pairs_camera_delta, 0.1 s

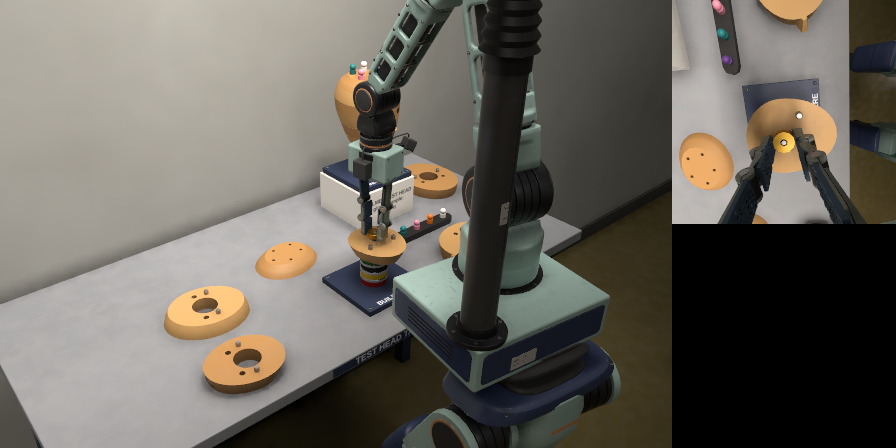R 79 6 1384, 1 87 50, 74 33 -59, 29. Base. Camera 851, -1 -86 -50

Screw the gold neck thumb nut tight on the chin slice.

position x=+0 y=-2 z=+1 rotation rx=+0.4 ry=+23.7 rz=+13.9 grip=-13
